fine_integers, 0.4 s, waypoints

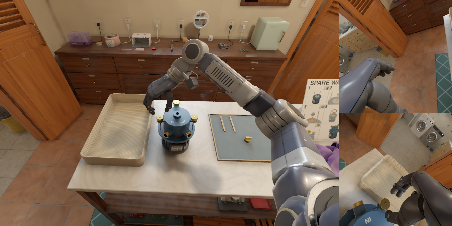R 520 -58 239, 0 0 -100, 10 99 0, 36, tips 15 21 125, 24 72 125, 6 73 125, -10 40 66, -21 39 59. L 378 441 308, 0 0 -100, -94 -35 0, 96, tips 15 12 123, 21 -106 124, 4 -106 125, -13 -107 122, -28 -104 102. Base. Head -12 45. Camera 100 -3 638, 70 -15 -70, -21 -98 1
52049,-5791,23864,-1639,-31363,-19,3603,1486,2122,12476,2352,7198,12537,638,7252,12516,-985,4041,6587,-2110,3906,5923,37807,44108,30773,-25744,17924,-26,9600,1503,1203,12307,2109,-10569,12422,399,-10622,12529,-1252,-10690,12154,-2811,-10438,10221,0,0,0,-2075,7867

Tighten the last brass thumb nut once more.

52005,-5694,23430,-1633,-31364,-16,3586,1482,2132,12478,2349,7239,12536,640,7235,12511,-990,4051,6567,-2085,3894,5906,37818,44125,30765,-25741,17919,-18,9600,1503,1203,12307,2109,-10569,12422,399,-10622,12529,-1252,-10690,12154,-2811,-10438,10221,-14,-6,-2,-2077,7867
